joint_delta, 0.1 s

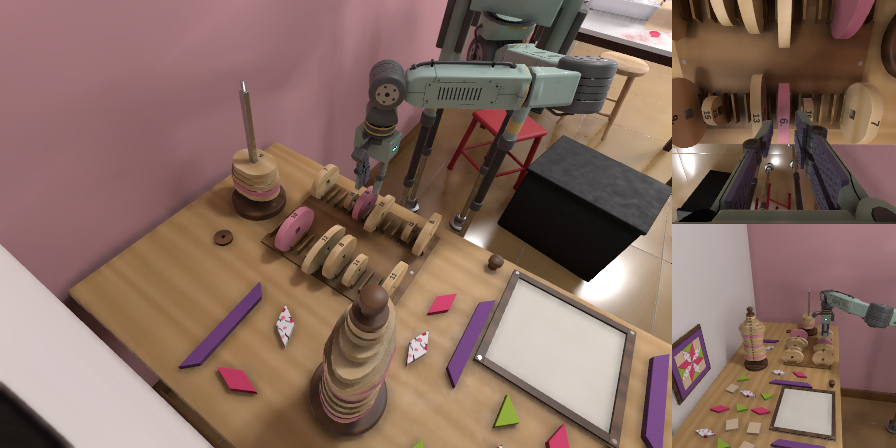R joints -35 108 90 105 -107 -85 121, 689 -155 109, 0 0 -100, -17 -99 0, 27. Torso joints 594. Base. Camera 1310 16 695, -61 -24 -76, -43 90 6

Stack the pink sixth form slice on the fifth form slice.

R501496504499505502500500 B500500500
